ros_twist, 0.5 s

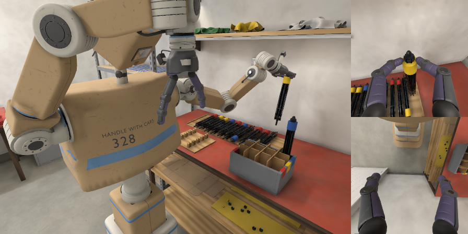R 282 31 1270, 0 0 -100, 0 100 0, 126, tips 0 -74 146, 0 74 147. L 248 832 1226, 14 89 -43, 99 -16 0, 25, tips 0 21 145, 0 -21 145. Base. Camera 617 -296 1447, -69 61 -39, 67 74 -4

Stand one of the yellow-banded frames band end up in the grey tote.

right_twist: {linear: {x: -0.001, y: 0.000, z: -0.001}, angular: {x: 0.00, y: 0.00, z: 0.00}}
right_gripper: {position: 0.126}
right_thumb: {thumb_x: 0.000, thumb_y: 0.000, thumb_z: 0.000}
right_index: {index_x: 0.000, index_y: 0.000, index_z: 0.000}
left_twist: {linear: {x: 0.000, y: 0.000, z: 0.000}, angular: {x: 0.00, y: 0.00, z: 0.00}}
left_gripper: {position: 0.011}
left_thumb: {thumb_x: 0.000, thumb_y: 0.000, thumb_z: 0.000}
left_index: {index_x: 0.000, index_y: 0.000, index_z: 0.000}
cmd_vel: {linear: {x: -0.066, y: -0.252}, angular: {z: -0.016}}
